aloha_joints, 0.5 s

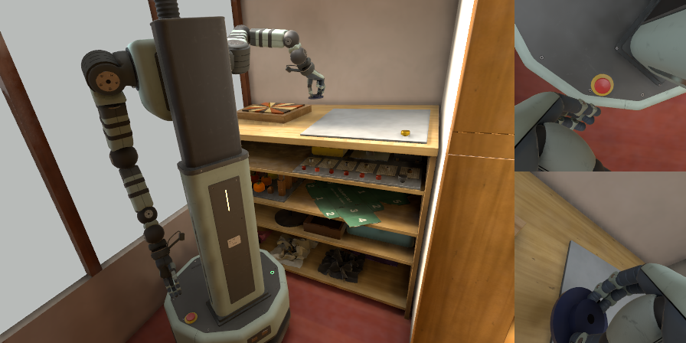R joints 107 28 -95 122 -59 21 32, 121 -639 921, -2 -1 -100, -3 -100 2, 31, tips 13 15 104, 20 59 105, 5 60 105, -9 36 47. L joints 25 3 6 56 4 0 -6, -78 202 418, -92 0 -39, -39 -1 92, 81, tips 13 10 103, 18 -89 104, 3 -90 105, -11 -90 102. Torso joints 691. Base. Camera -874 279 1144, 80 -45 -40, -53 -84 -10
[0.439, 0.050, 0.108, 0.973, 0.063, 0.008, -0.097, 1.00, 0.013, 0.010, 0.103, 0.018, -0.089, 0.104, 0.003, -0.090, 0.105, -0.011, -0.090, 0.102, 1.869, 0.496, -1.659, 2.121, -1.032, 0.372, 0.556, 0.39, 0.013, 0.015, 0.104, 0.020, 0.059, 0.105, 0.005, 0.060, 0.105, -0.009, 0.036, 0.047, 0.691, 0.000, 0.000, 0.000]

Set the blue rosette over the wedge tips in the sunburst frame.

[0.443, 0.050, 0.108, 0.984, 0.064, 0.014, -0.096, 1.00, 0.013, 0.010, 0.103, 0.018, -0.089, 0.104, 0.003, -0.089, 0.105, -0.011, -0.090, 0.102, 1.815, 0.147, -1.561, 2.091, -1.012, 0.339, 0.655, 0.21, 0.013, 0.028, 0.102, 0.019, 0.054, 0.104, 0.005, 0.055, 0.104, -0.009, 0.036, 0.047, 0.690, 0.000, 0.000, 0.000]
